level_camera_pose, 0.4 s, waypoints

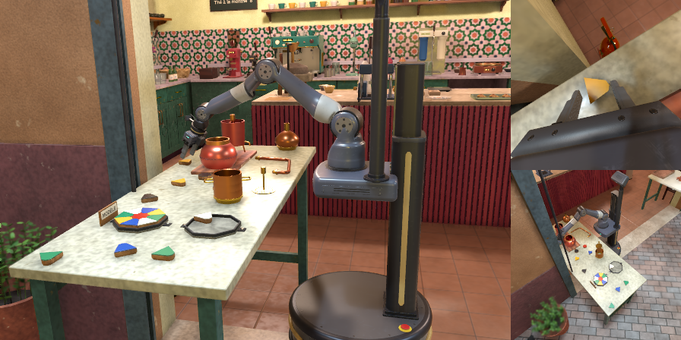R -318 489 2090, -43 87 26, 51 -1 86, 57. Base. Camera 1337, -1 26 96, 100 3 0
R420622773457587526551499586057 B500500500

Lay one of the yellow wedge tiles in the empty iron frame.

R419628774457586526551499586057
